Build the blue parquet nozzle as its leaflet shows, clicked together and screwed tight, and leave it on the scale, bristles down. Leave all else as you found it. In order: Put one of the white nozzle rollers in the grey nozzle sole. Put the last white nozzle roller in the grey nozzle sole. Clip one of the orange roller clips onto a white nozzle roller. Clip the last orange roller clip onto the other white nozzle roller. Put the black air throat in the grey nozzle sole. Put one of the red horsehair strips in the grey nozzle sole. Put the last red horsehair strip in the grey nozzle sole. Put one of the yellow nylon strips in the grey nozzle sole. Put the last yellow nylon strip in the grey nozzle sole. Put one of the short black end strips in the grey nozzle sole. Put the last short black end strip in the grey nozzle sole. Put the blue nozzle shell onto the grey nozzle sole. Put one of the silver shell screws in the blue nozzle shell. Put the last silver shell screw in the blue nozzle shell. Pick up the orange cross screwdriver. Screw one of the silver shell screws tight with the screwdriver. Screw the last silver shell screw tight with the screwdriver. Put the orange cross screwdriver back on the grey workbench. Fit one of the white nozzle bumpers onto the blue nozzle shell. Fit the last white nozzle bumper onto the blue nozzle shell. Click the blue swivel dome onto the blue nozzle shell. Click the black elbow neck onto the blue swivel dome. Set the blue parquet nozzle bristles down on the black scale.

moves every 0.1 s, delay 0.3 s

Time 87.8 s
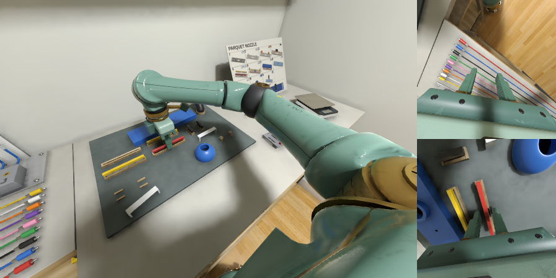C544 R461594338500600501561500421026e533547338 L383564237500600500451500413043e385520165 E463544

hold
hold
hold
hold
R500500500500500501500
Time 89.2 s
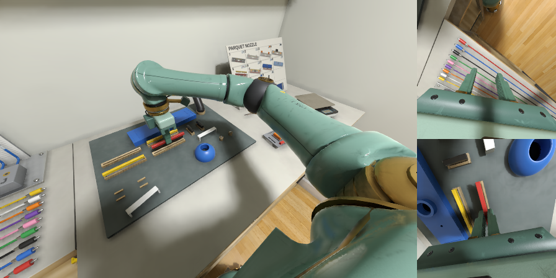C544 R465585339499600501561501421007e539540339 L383564237500600500451500413043e385520165 E463544

R563492510499502499500
R563495510
R563498511499502499500
R563499511499502499500
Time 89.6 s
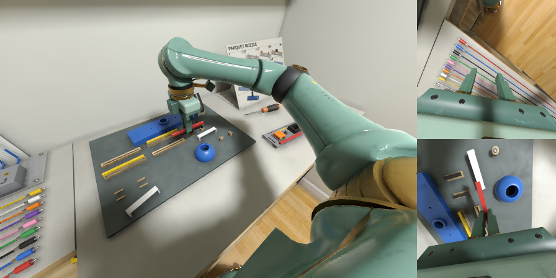C544 R487577344499600501559502420007e562538340 L383564237500600500451500413043e385520165 E463544

R564499510500502499500
R564499510500502499500
R563500510499502499500
R563500510499502499500
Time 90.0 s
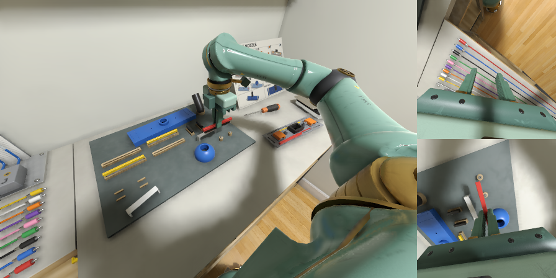C544 R513576349499600500557501418007e586538333 L383564237500600500451500413043e385521165 E463544

R563500511500502499500
R563500511500502499500
R563500510500502499500
R563500510500502499500
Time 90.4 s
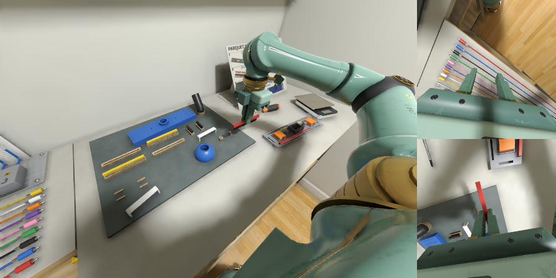C544 R539576354499600500555501416007e605538320 L383564237500600500451500413043e385521165 E463544

R563499510500502499500
R562500511500502500500e517502475
R562502511500502500500
R561504511
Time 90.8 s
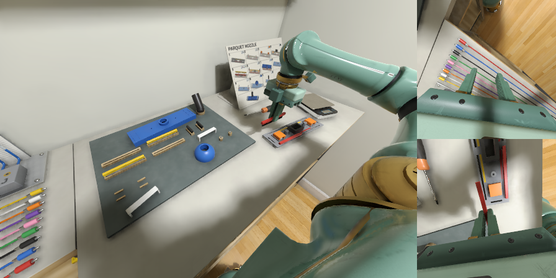C544 R566577359500600500552500415007e617536307 L383564237500600500451500413043e385521165 E463544

R560507510500502499500
R554511509
R545515507
R531519505
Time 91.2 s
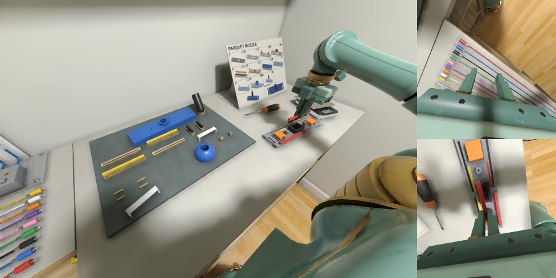C544 R592577364499600500550500414007e622537299 L383564237500600500451500413043e385520165 E463544

R519520503501501499500
R509515502e501506498
R502509500
R500504500
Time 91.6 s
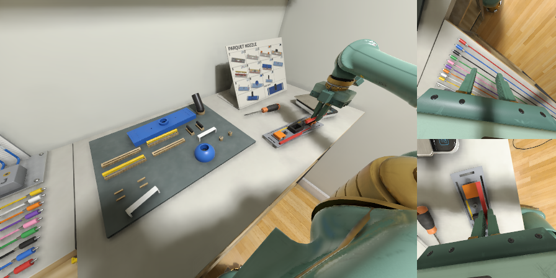C544 R608585367499600500549500413007e623538296 L383564237500600500451500413043e385520165 E463544

hold
hold
hold
hold
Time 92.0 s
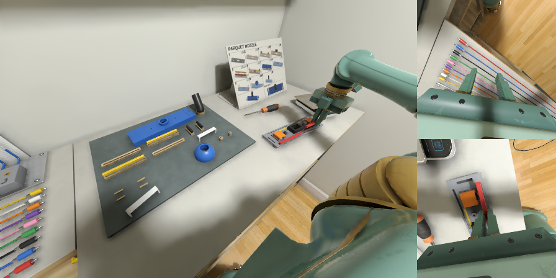C544 R610588368500600501549501413007e623539296 L383564237500600500451500413043e385520165 E463544

R499502500
R499504500500500501500
R500505500
R501505499
R501507499
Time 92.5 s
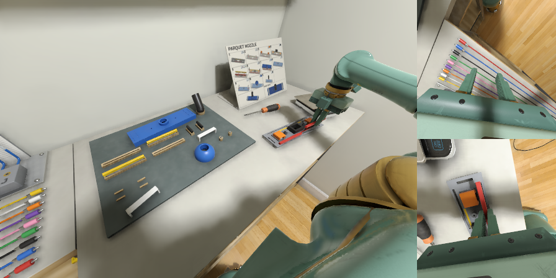C544 R609589368500600501548501413007e623539296 L383564237500600500451500413043e385520165 E463544

R500509499
R500510500
R500510500
R500508500
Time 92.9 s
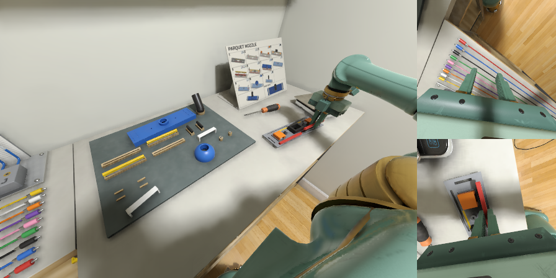C544 R609592368499600501548501413007e623539296 L383564237500600500451500413043e385520165 E463544

R500507499
R500506499
R500507499
hold
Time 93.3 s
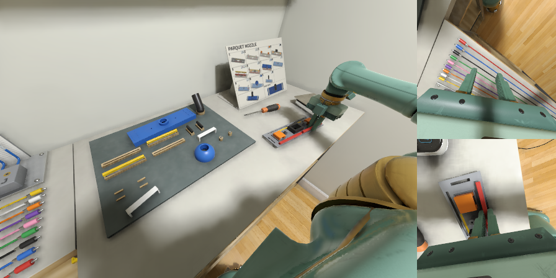C544 R609596368500600501548501412007e623540296 L383564237500600500451500413043e385520165 E463544

hold
R500502499
R500497499
R500496500
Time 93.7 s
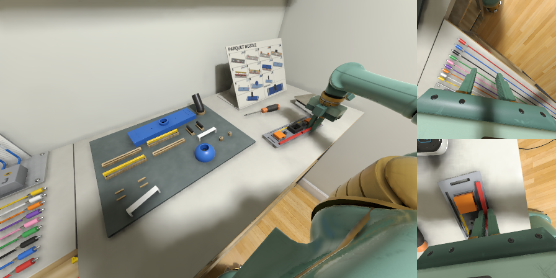C544 R610596368500600502548502412007e624540296 L383565237500600500451500413043e385521166 E463544

R500495500
hold
hold
hold
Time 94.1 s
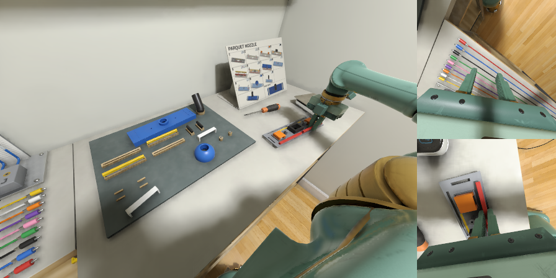C544 R609595368499600501548501413007e623539296 L383564237500600500451500413043e385520165 E463544

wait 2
R500492499
R501484499
R501477500
R500476500e499500502
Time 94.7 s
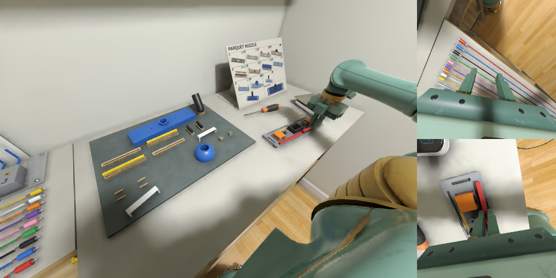C544 R609594368499600501548501413007e623539296 L383564237500600500451500413043e385520165 E463544

R500488500
R500503500499500499500
R500509500
R500506500
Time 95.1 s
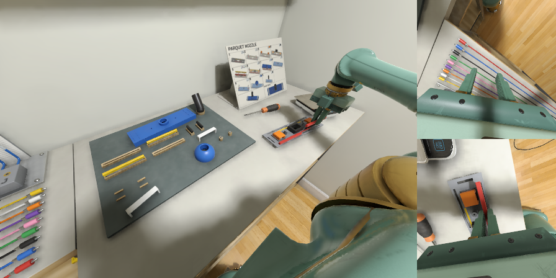C544 R609585368499600501548501413007e623539296 L383564237500600500451500413043e385520165 E463544

hold
hold
R501500499
hold
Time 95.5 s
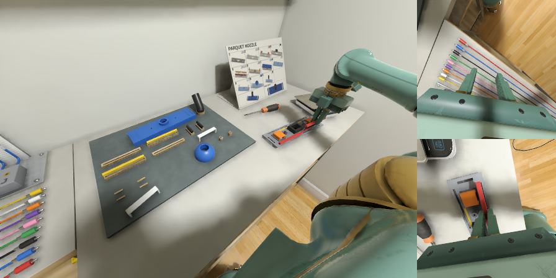C544 R609588368500600500549500413007e623539297 L383564237500600500451500413043e385520165 E463544

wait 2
R500502500502500498500
R500504500503500496500
R500504499
R500505499501500499500
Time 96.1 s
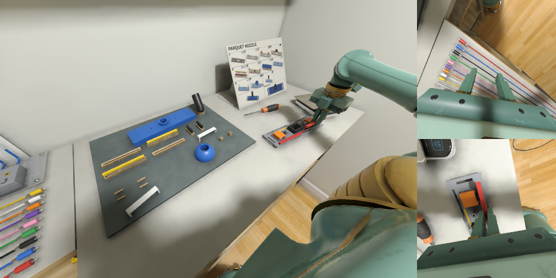C544 R610588368500600500549500413007e623539296 L383564237500600500451500413043e385520165 E463544

R500508500
R501509500
R500510500
R500510499
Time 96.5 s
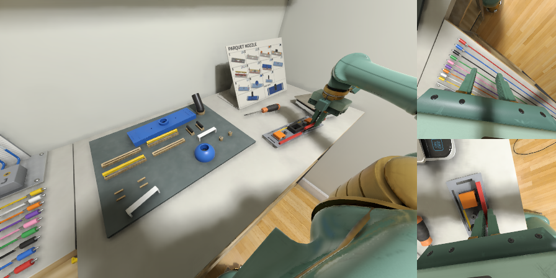C544 R609590368504600503548501413007e624539295 L383564237500600500451500413043e385520165 E463544

R500508499
R500507500
R500507500
R500508500
